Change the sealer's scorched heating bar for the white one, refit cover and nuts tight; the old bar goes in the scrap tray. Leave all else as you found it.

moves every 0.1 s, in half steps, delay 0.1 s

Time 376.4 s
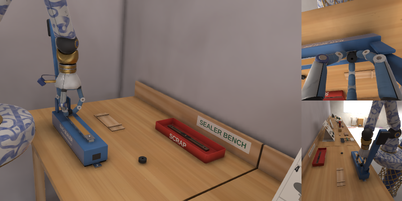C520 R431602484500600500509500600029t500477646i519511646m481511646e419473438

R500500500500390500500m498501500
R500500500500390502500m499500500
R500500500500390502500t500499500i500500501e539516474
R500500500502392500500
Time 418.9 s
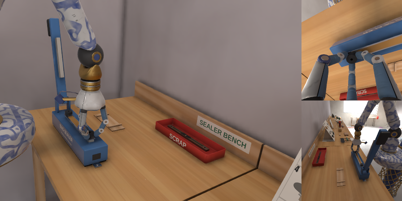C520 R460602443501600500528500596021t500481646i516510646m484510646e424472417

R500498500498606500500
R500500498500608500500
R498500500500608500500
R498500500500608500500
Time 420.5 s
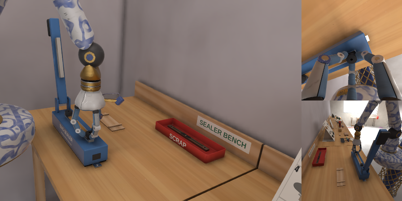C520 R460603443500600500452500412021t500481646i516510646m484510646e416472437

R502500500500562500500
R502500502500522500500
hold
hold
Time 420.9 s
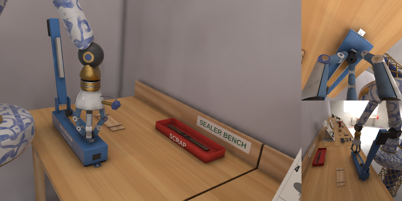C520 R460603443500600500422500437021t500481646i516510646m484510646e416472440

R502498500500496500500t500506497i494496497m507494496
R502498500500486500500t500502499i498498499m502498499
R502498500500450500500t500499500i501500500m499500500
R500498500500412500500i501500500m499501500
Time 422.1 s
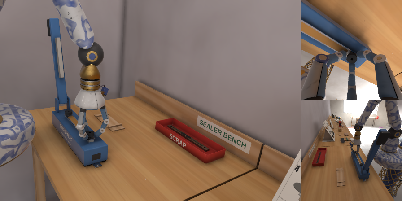C520 R460602443500600500572500431031t500476646i520512646m480512646e418471430

R500500500500392500500i501500500
R500498500500392500500
R500498500502392500500
R500500500502392502500e511502468
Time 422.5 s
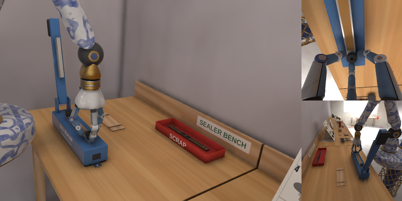C520 R460602443500600500600500505033t500476646i521513646m479512646e420471426

R500500500500392502500
R500500500500392500500
R500500500502392500500
R500500500502392500500
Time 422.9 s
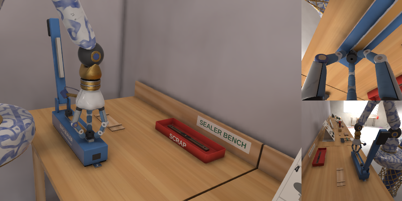C520 R460602443500600500572500570033t500476646i521513646m479512646e422471420

R500500500500392500500
R498500500500392500500
R500498500500392500500
R500498500500392500500
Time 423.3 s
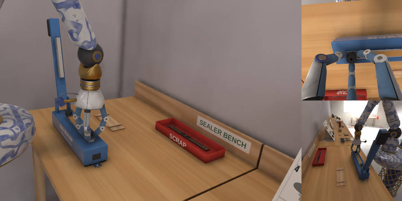C520 R460602443500600500488500599033t500475646i521512646m479512646e424472414

R500500500500392502500
R500500500500392502500e517512461
R500500500502392500500
R500500500502392500500
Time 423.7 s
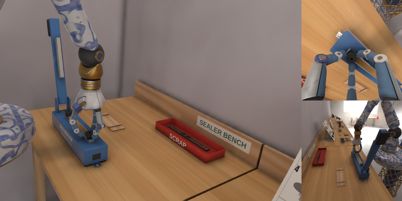C520 R460602443500600500419500559033t500475646i521512646m479512646e427474407

R500500500500392500500
R500502500500400500500
R500502500502438500500
R500500500502478500500
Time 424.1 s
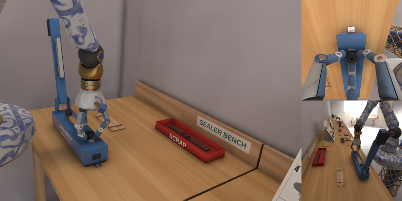C520 R460602443500600500401500487033t500475646i521512646m479512646e430477400

hold
hold
R498500500500502500500t500502500i498499500m502499500
R498500500498504500500t500504500i496498500m504498500
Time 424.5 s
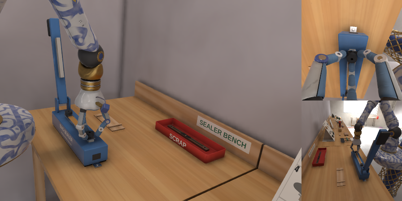C520 R460602443500600500401500484033t500476646i521512646m479512646e431478398

R500500500498506500500
R500500500500506500500t500504500i496498500m504498500
R500500500500506500500t500504500i496498500m504498500
R500500500500514500500t500499500i501500500m504498500
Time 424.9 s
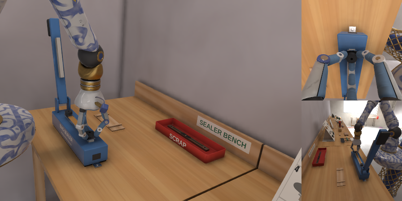C520 R460602443500600500401500488025t500479646i518511647m483510647e430478399

R500500500500550500500t500501499i498499499m502499499
R500500498500588500500t500504498i494496497m505496497
R500500500500604500500t500509497i490494496m508493495
R500500500498608500500i490494495m509492494
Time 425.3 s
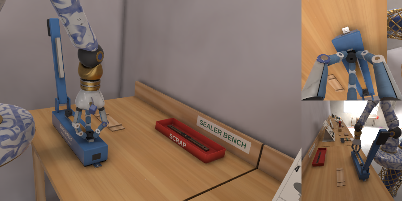C520 R460602443500600500406500533023t500479646i516510646m485511647e429476403

R500498498498608500500t500509497m509492495
R500498498500608500500
R500500498500608500500i492494496m509492495
R500500498498608500500m509491495
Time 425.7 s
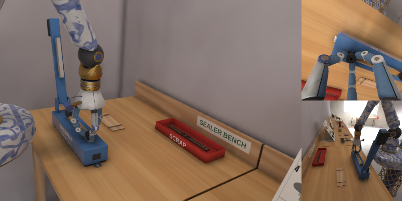C520 R460602443500600500460500591021t500481646i515510646m484510646e426473410

R498498498498606500500
R498498498500608500500e491494520
R498500498500608500500
R498500498498608500500
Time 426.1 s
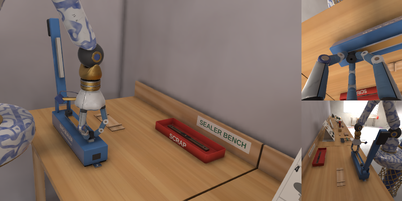C520 R460602443500600501539499592021t500481646i515510646m484510646e424472416

R498498498498606500500
R498498498500606500500
R498500498500608500500
R496500500500608500500t500508496m508490494
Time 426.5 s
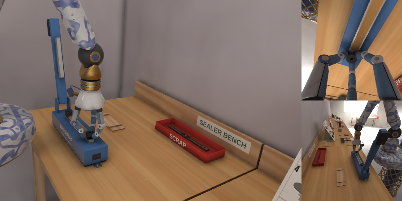C520 R460602443500600500593499536021t500481646i515510646m485510646e422471422

R496498500498606500500
R496498500498606500500
R498500500500608500500
R498498498500608500500i493493496
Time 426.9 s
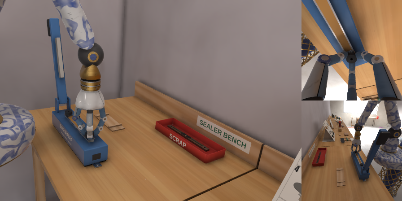C520 R460602443501600500590499457021t500481646i515510646m484510646e420471427

R496498500500608500500e493500514
R496498500500608500500
R498498500500608500500
R498498502498608500500
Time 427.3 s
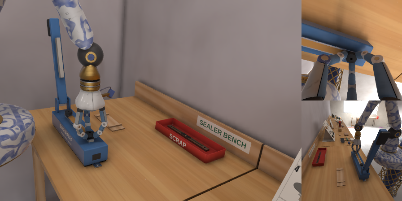C520 R460602443501600501530500405021t500480646i516509646m485510646e418471431

R498498502498606500500
R498498502500606500500
R500498500500608500500
R500498500498600500500
